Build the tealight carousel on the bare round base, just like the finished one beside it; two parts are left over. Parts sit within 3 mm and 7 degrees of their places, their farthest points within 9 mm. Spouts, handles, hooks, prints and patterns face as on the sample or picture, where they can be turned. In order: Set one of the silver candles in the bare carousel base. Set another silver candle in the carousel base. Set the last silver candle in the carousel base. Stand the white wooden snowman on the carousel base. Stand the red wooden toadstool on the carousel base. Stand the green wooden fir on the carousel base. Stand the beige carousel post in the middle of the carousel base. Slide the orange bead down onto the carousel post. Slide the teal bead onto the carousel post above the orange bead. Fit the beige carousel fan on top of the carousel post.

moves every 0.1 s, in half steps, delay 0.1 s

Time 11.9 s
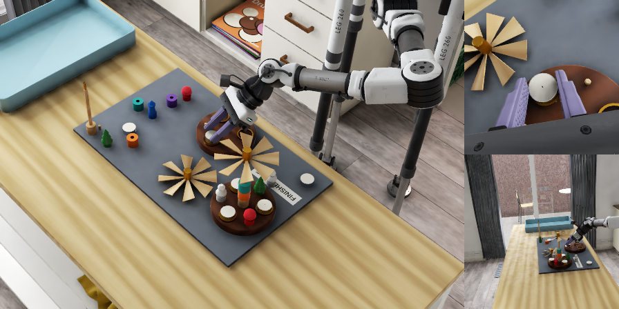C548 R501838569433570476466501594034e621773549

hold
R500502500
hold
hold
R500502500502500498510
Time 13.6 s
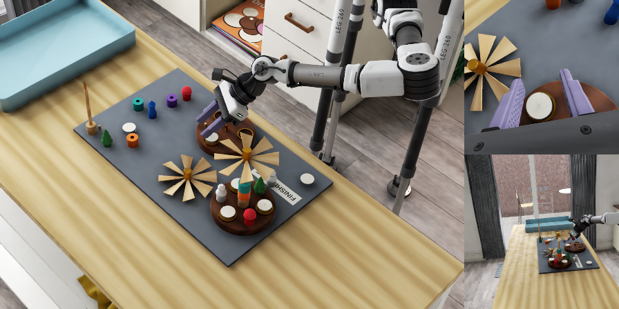C548 R494833571431571485479500598044e617767550

R438498515500538498500
R442500513500538498500
R444502511500538498500
R446504511500538498500
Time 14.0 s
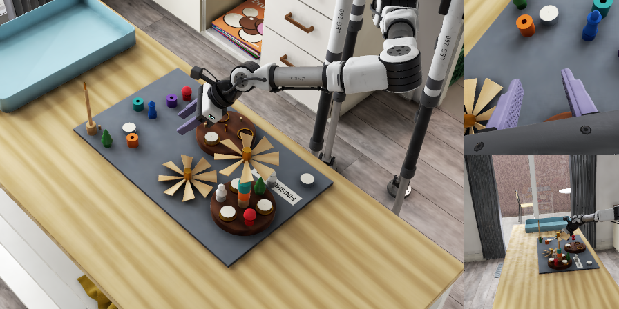C548 R481833574431572504506501600049e606764552

R446504513500538498500
R446504515500540500500
R446504515498540500500
R444504513498538498500
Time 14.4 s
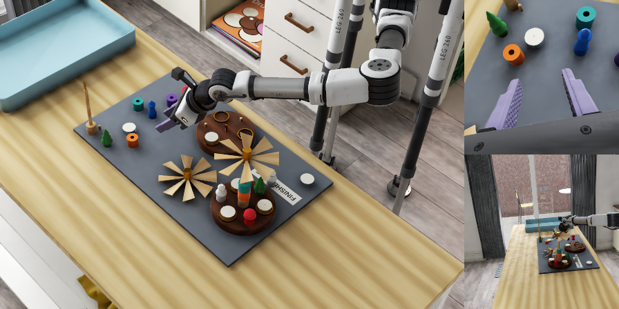C548 R469834577436573523533500594049e596777552

R440504513498538498500
R436504513498536500500
R436506513498532500500
R450504509498524500500
